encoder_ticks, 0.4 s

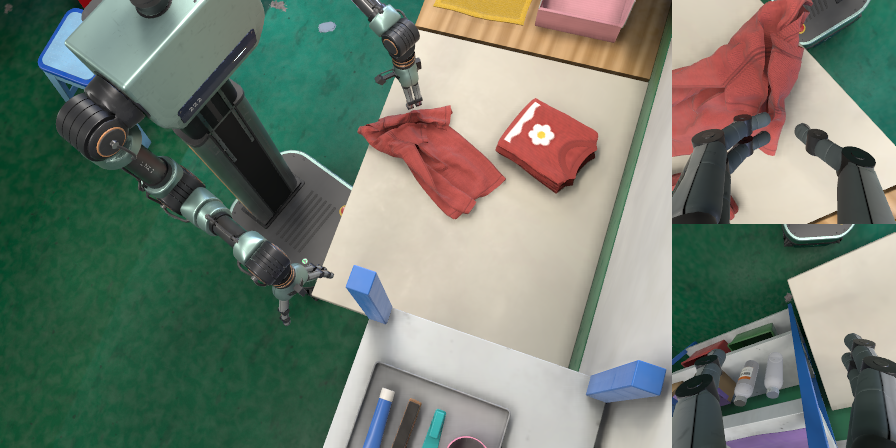R joints 0 -3 108 -3 -98 -91, 450 -224 224, 18 0 -98, 0 100 0, 126, tips 0 -75 146, 12 74 147, -12 74 147. L joints -30 34 101 37 -63 -26, 282 378 99, 12 -9 -99, -85 51 -15, 26, tips 0 20 144, 12 -23 146, -12 -22 146. Torso joints 938. Base. Camera 874 -245 1695, -31 13 -94, 76 63 -16
2044,2014,3279,2016,937,1014,126,0,-75,146,12,74,147,-12,74,147,1711,2440,3203,2465,1336,1750,26,0,20,144,12,-23,146,-12,-22,146,938,0,0,2048

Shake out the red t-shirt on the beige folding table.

2044,2014,3279,2016,937,1014,126,0,-75,146,12,74,147,-12,74,147,1729,2418,3122,2531,1416,1524,18,0,14,143,12,-16,145,-12,-16,145,938,0,0,2048
